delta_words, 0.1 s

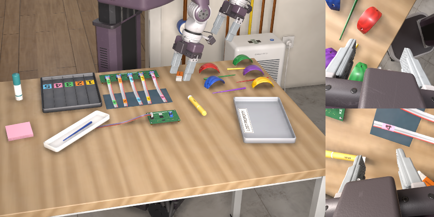R 66 790 1591, -26 95 -15, -66 -6 75, 55. L 233 752 1856, -41 87 -28, -55 1 84, 78. Camera 879, 0 50 86, 100 -1 0

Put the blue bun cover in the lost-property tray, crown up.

R right 44 down 6 away 29 tipnear 1 cw 2 tipleft 1 open 2 L right 5 up 7 away 24 tipaway 0
